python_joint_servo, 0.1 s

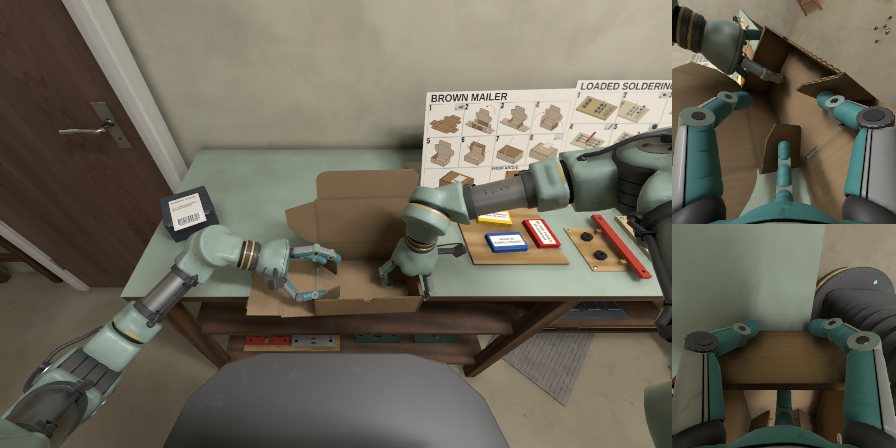R joints 92 32 -122 108 -120 72 87, 444 -167 868, 1 -3 -100, -88 47 -2, 64, tips 0 -40 147, 35 20 146, -35 20 146. L joints 25 32 -36 103 -107 72 162, 439 23 921, 4 -91 -41, -87 17 -46, 82, tips 0 50 147, 42 -24 146, -42 -24 147. Torso joints 428. Base. Head 0 49. Camera 101 -1 1461, 66 0 -75, 0 -100 0
right.servo_j([1.606, 0.556, -2.132, 1.893, -2.094, 1.264, 1.513])
right.gripper.move(0.064)
right.move_thumb(0.000, -0.040, 0.147)
right.move_index(0.035, 0.020, 0.146)
right.move_middle(-0.035, 0.020, 0.146)
left.servo_j([0.443, 0.556, -0.627, 1.794, -1.860, 1.251, 2.836])
left.gripper.move(0.082)
left.move_thumb(0.000, 0.050, 0.147)
left.move_index(0.042, -0.024, 0.146)
left.move_middle(-0.042, -0.024, 0.147)
torso.move(0.428)
base.move(0.000, 0.000, 0.000)
head.move(0.001, 0.848)

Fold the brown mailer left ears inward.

right.servo_j([1.594, 0.535, -2.144, 1.878, -2.108, 1.271, 1.526])
right.gripper.move(0.077)
right.move_middle(-0.054, 0.026, 0.148)
left.servo_j([0.423, 0.632, -0.583, 1.784, -1.777, 1.287, 2.751])
left.gripper.move(0.040)
left.move_thumb(0.000, 0.032, 0.144)
left.move_index(0.022, -0.013, 0.142)
left.move_middle(-0.022, -0.012, 0.142)
base.move(0.000, 0.000, 0.001)
